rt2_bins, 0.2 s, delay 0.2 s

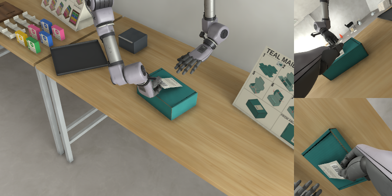R -67 -58 937, -47 84 -28, 14 -25 -96, 0, tips 15 42 124, 21 54 125, 5 53 125, -12 43 56, -28 40 51. L -130 141 901, 6 -27 -96, -24 93 -28, 30, tips 56 -104 74, 30 -143 97, 5 -153 102, -20 -144 98, -44 -122 86. Base. Camera 963 -627 1915, -67 33 -67, 44 90 0

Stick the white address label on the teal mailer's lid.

0 128 128 127 128 128 128 255 128 128 128 128 128 128 128 128 128 128 128 128 128 128 128 130 121 117 128 128 128 178 128 128 128 128 128 128 128 128 128 128 128 128 128 128 128 128 128 128
